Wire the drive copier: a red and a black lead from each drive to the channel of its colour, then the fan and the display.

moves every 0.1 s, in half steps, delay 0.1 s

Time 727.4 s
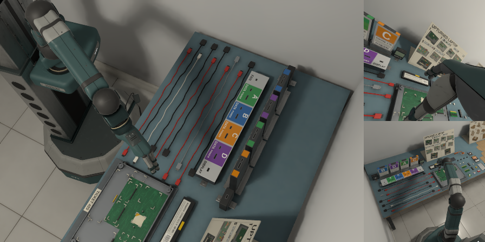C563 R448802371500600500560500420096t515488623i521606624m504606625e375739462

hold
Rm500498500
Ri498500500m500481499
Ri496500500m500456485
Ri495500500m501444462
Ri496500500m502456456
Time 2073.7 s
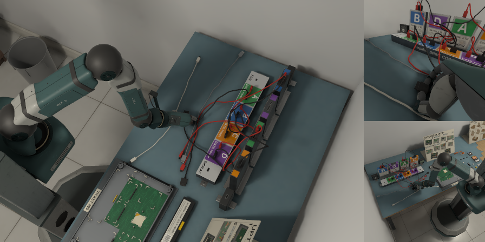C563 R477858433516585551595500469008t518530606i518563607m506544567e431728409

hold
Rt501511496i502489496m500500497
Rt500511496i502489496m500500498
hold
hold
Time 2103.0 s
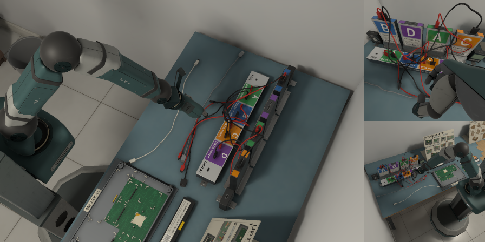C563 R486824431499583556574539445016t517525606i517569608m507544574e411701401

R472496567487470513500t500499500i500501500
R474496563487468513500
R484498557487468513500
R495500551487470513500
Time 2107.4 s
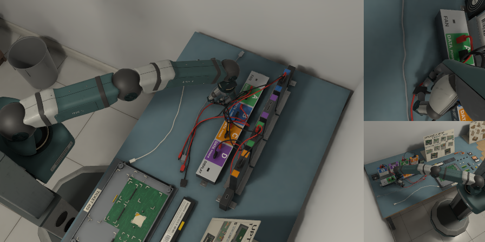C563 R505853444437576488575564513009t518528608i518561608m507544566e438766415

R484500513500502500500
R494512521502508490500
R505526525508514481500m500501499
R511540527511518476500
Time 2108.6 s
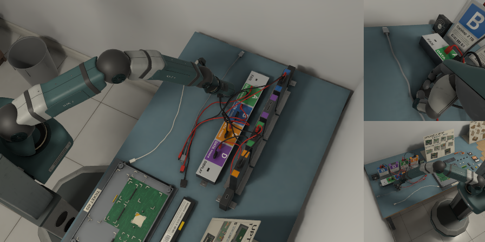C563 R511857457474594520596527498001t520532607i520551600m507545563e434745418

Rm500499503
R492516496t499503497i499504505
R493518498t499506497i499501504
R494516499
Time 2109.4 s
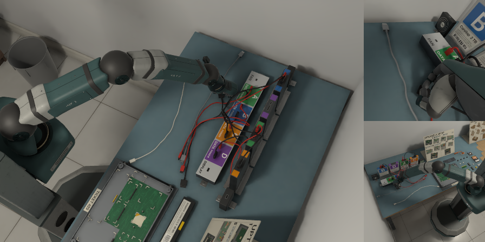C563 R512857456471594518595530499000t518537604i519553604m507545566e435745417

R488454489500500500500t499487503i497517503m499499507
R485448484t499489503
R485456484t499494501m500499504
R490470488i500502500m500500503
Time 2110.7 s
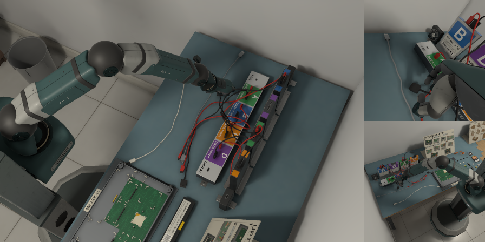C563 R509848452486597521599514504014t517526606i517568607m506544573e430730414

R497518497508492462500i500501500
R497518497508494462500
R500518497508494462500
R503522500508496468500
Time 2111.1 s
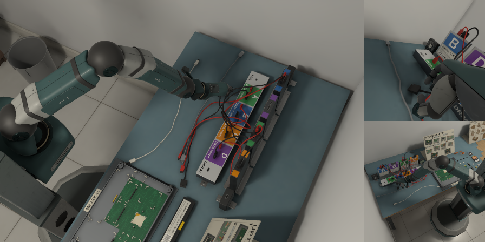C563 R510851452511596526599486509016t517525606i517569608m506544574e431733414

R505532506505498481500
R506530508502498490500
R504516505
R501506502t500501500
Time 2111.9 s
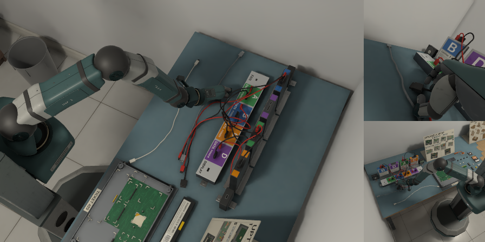C563 R511856453522593529596474511016t516525606i517569608m506544574e433738416

R502510499501506514500
R500510497502510522500
R497508497502510524500t502499501
R496506495502510522500
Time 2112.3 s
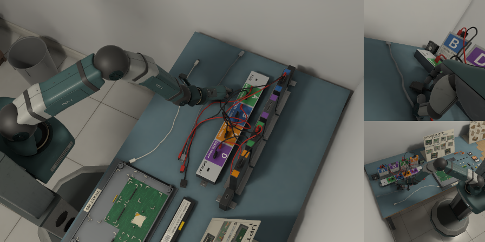C563 R510857453513595529599485506017t517524606i517570608m506544574e433737415

Rt501499501
hold
Rt500499500
Rt499499500
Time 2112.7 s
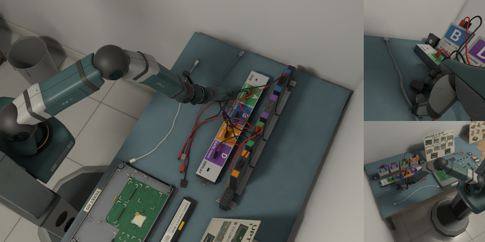C563 R509858453507595530600492503017t518524607i517570608m506544574e433737415

hold
hold
R502502499t499500500
hold
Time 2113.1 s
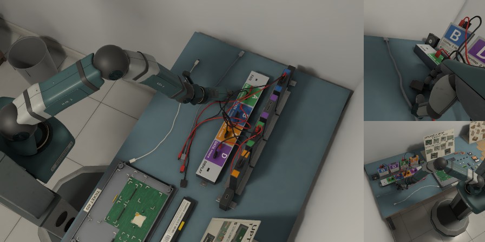C563 R510858452507595530600492503018t518523607i517570608m506544574e433737415

Rt498500500
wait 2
Rt498500499
Rt498501499
hold
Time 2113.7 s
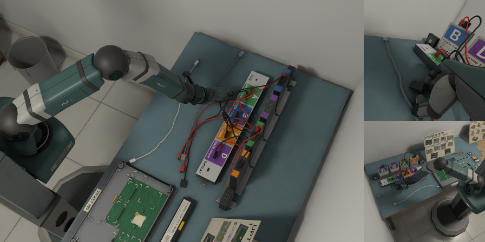C563 R510858452507595530600492503018t517523606i517570608m506544574e433737415

hold
R498512507506508511500
R498520510511516517500
R498518510509512514500t500500501
hold
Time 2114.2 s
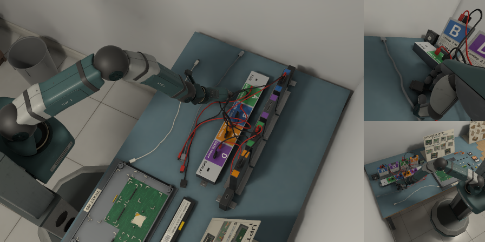C563 R509858453502594534600500495016t514525604i517570607m506544574e433738416

Rt502498503
R498514501t503498503
Ri499501501
Rt503497503
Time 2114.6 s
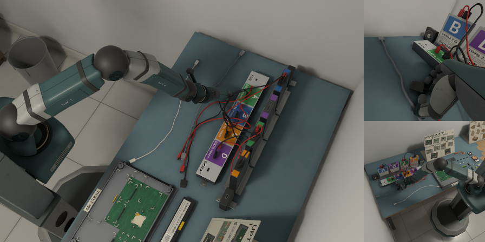C563 R509858454501594534600501494016t515525605i517569607m506544574e433738416

R500514500t503497503
Rm501500501
Rt502496504i499501502
Ri499502502
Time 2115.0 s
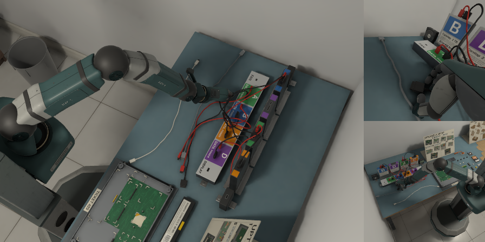C563 R509858454501594534600501495016t517525606i517569607m506544574e433738416

hold
R498516501500500500500
Rm499500500
R497514505496494501500
R493512511490488503500t500496503
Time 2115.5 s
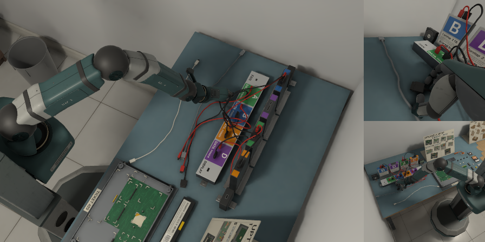C563 R509858454501594534600501495017t518524607i517569607m506544575e433738416

R495512509491490502500t500496502i499502502m500500499
hold
R497512503
Rt499496502
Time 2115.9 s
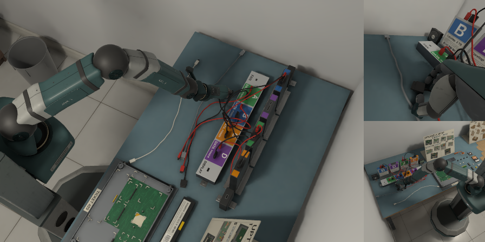C563 R509858455499595530600501500018t518524607i517570608m506544574e432738416

hold
R495510504496494498500t498496501
R495510507493490498500
R497510505494492499500t498497501i499502501m500500501
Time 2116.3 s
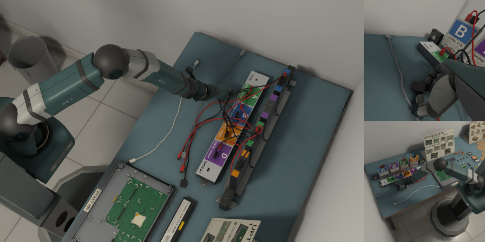C563 R509858455499596528600500503019t517523607i517570608m506544574e432738417

hold
R496510501t499498501
hold
hold
R497506503
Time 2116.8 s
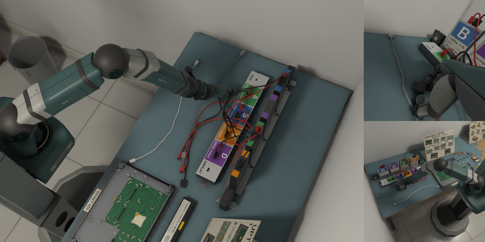C563 R509858455498596527600500505019t517523607i517571608m506544575e432738417

R497504505
Rt499498500
R498504504t499499500i500501500
hold
Ri500499500
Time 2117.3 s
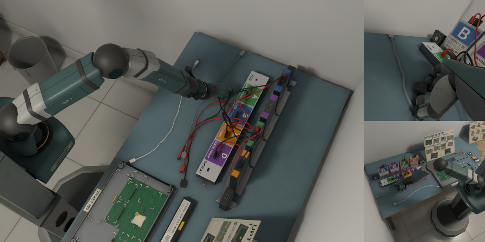C563 R508858456498596527600501505020t516522607i517571608m506544575e432738417

Rt501504499i501495499m500500498
Rt501507498i501492497m500500497
Rt501509498i501492497
Ri501494498m500500497
Rt501506499m500500497
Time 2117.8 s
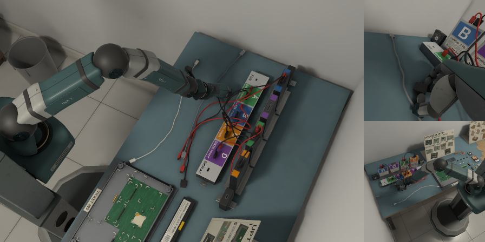C563 R508858456498596527600501505011t517527605i518564605m506544572e432738417

Rm500500497
Rt501505499i501496500m500500497
Rt501506498i501495499m500500497
Rt501506498i501494499m500500497
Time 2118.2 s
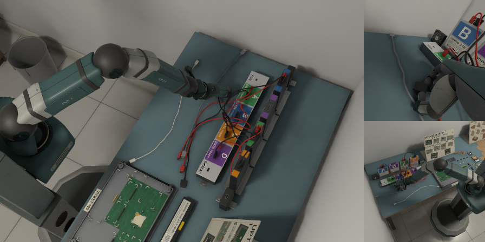C563 R508858456498596527600501505009t517529606i518563606m506544568e432738417

Rt501507498m500500497
Rt500504499i500495499m500500497
Rt500505498
Rt501506498i501494498m500501498
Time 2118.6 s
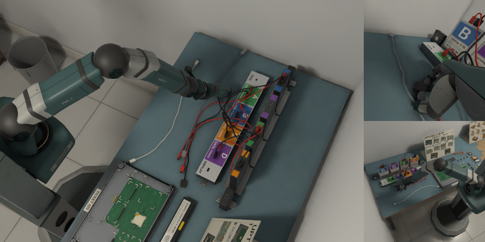C563 R508858456498596527600501505008t518530606i518563607m506544564e432738417

R500500500t500507497i501493497
R500492500
R500482500t500506498i501494498
R502476499t501504499i501496499
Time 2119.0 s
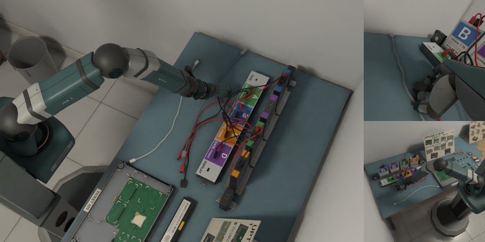C563 R508857456498596527600501505008t517530606i518563607m506545563e432736417

R502476499t500503499m500500501
R501486502
Rm500500502
R500500500
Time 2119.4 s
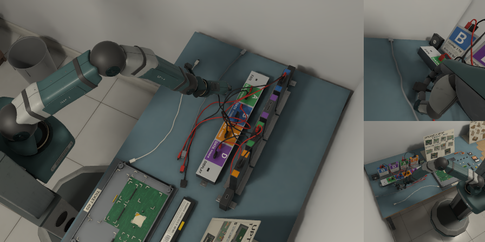C563 R508853456498596527600501505009t517530607i518564608m506545564e431734416

hold
R500498500
R500492500t501504498m500500499
R500486500i501495498
Rm500500498
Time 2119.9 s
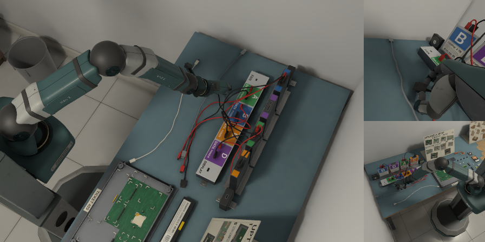C563 R509852456498596527600501505009t518530606i518564608m506545564e430733416

R500496500i500495498
hold
hold
hold
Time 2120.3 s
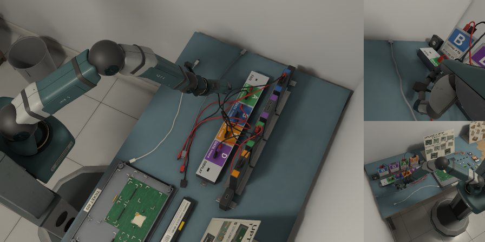C563 R509852456498596527600501505009t518530606i518563608m506545563e430733416

R494482499
R489464496
R487444487
R488430479497500500500
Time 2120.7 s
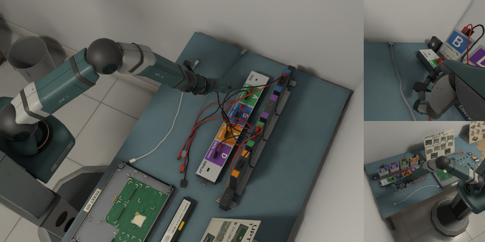C563 R507847455498596527600501505009t518530606i518563608m506545563e428726415

R490414469t500505498i501494498
R492406462497502500500i501495498
R505408452497504500500i501494498
R521414444494504499500i501495498
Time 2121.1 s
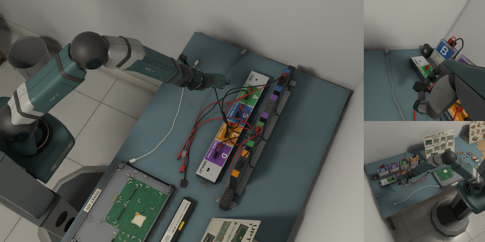C563 R505828448499597525600500504009t518530606i518563608m506545563e420712409

R537422441493504501500
R546428439490500498500
R551442443487492493500
R549458450480484488500
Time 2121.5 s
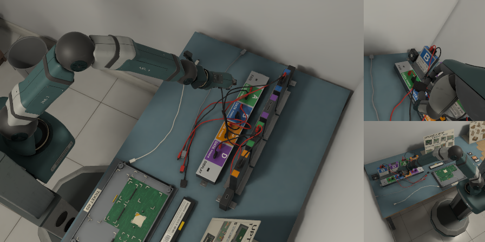C563 R513812436501598519600498503009t518530606i518563608m506545563e417707402

R543478465477478485500
R536492478479476484500i501494498
R531500488479476484500t500507497i501493497
R529504492476476483500t500504498i501495498
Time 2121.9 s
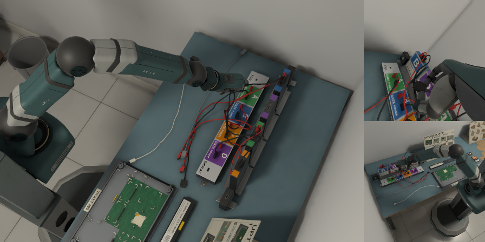C563 R522808429510599505597489520009t518530606i518563608m506545563e420709401

R528506493476476483500
R528506493476476483500t499504498
R528504493476476483500
R526504491476478483500
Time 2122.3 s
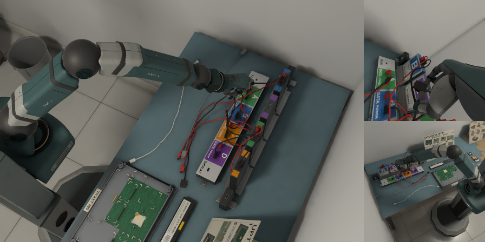C563 R529809427522597491590483540009t518530606i518563608m506545563e422712401

R526504491476478483500
R528502493475478482500
R528502493475478482500
R526502491475480485500
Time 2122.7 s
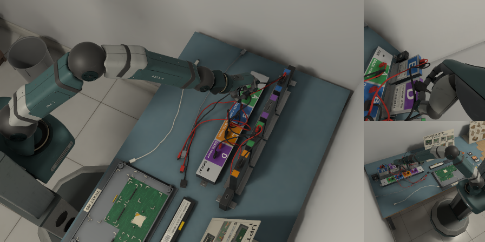C563 R535809425537590478580481557009t518530606i518563608m506545563e425715401

R526500491475480485500
R526500491473480483500
R526500491472480482500
R525500493473482483500
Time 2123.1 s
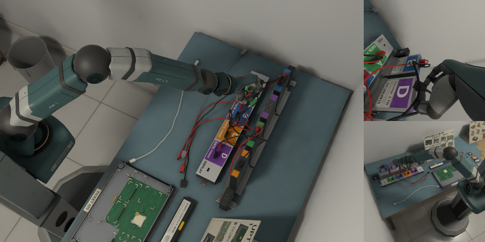C563 R542809422551580468568485572009t518530606i518563608m506545563e427719401

R525498493473482483500
R525496493473482483500
R525498493470484483500
R525498493470484483500t501506498i501494498
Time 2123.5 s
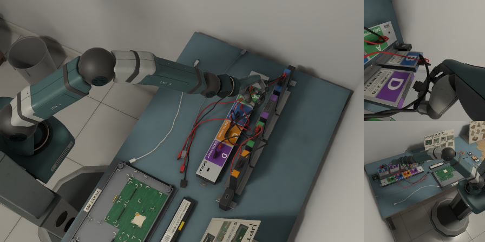C563 R548808420565565461557493582009t518530606i518563608m506545563e429722401

R525502493470484483500t500507497i501493497
R522508492472486484500t500508497i501492497
R515522496481492490500t500509496i501491496
R506536498493496495500t500510495i502490495
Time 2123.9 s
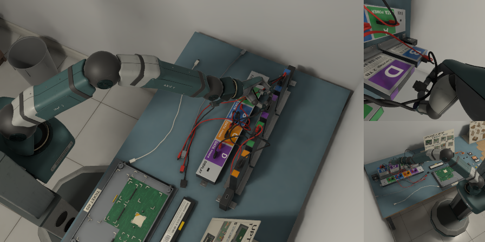C563 R553809418576548456547505588008t518530607i518563608m506545563e432727401

R500528500t500511495
hold
Rt500509496i501491496
Rt500506498i501494498
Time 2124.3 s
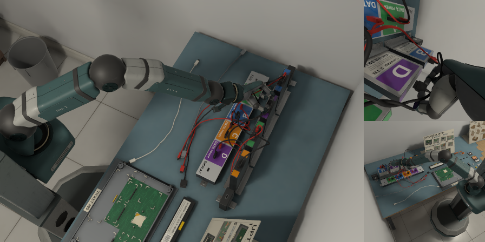C563 R553813418577547456547505588008t518530606i518563608m506545563e433729401

Rt500505498i501495498
Ri501495498
R505496506497498500500t500506498i501494498
R515488516493494495500i501494497
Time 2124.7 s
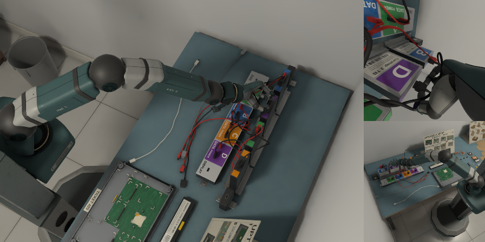C563 R553813418577547456547506588008t518530607i518563608m506545563e433729402

R522488531491492492500
R525492544492490494500
R520496540493492495500
R509500521497496497500
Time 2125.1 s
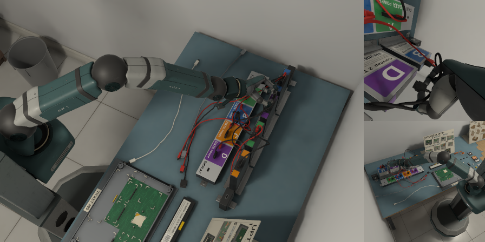C563 R558811425581541458542509590009t518530607i518563608m506545563e435734404

hold
hold
hold
B499500500
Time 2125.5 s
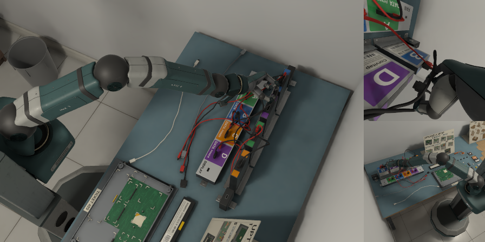C563 R559811427582540459541509591009t518530607i518563608m506545563e435734405

R500500500 B490500500
B475500500
B461500500
B455500500
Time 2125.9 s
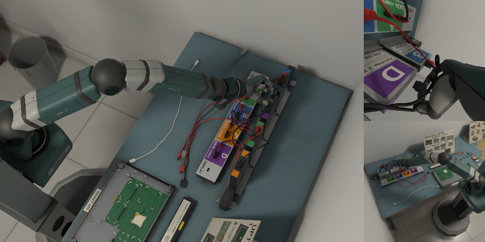C563 R555811419582540459541509591009t518530607i518563608m506545563e430734397

B458500499
B470500499
B486500500
hold
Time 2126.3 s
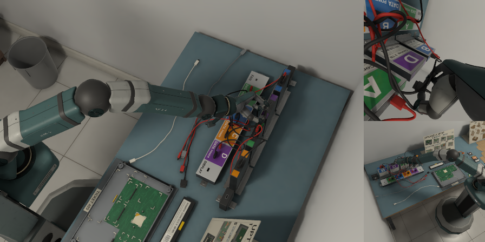C563 R548810407582540459541509591009t518530607i518563608m506545563e424734385

hold
hold
hold
hold
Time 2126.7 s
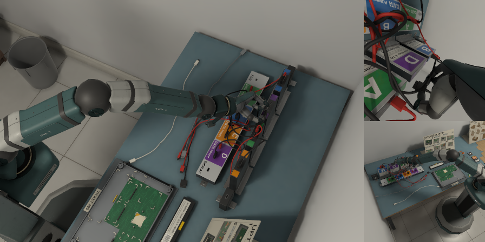C563 R548811407582540459541509591009t518530607i518563608m506545563e424734386

hold
hold
hold
R516500529497496497500
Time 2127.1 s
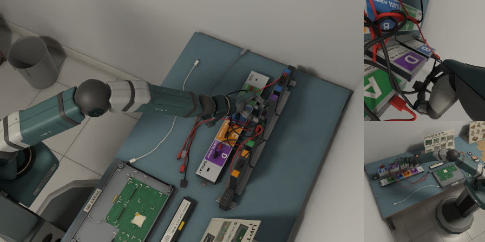C563 R548811407582540459541509591009t518530607i518563608m506545563e424734386

R530502556495490494500
R529510554495492494500
R518514537496494495500
R508510519
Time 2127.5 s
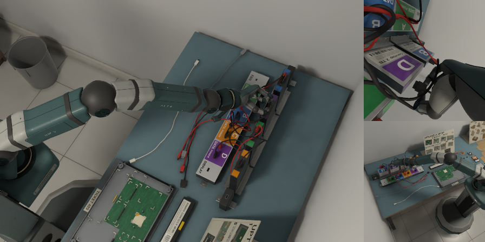C563 R553812417585536462537510592009t518530607i518563608m506545563e426743389

hold
hold
hold
hold
hold
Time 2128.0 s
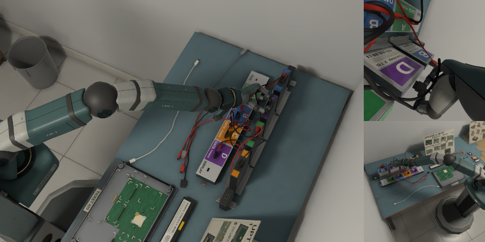C563 R554813418586535463536510593009t518530607i518563608m506545563e426744390

hold
R498498501
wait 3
R501500502
R503500500501500502500
R503502500
